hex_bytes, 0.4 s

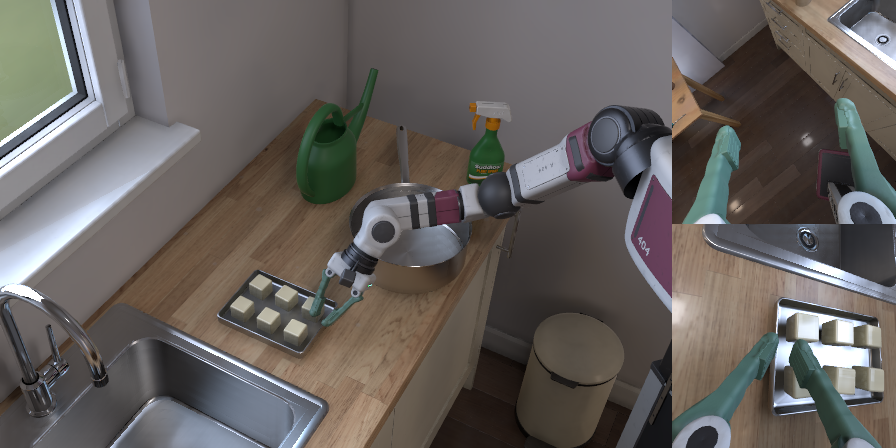R -15 1206 1036, -52 77 -37, -76 -22 61, 14. L 452 728 556, -54 73 -41, -56 4 83, 100. Camera 1267, 1 68 73, 100 -1 0

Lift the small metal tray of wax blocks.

78A79F95B800800800DB5800800800800800800000
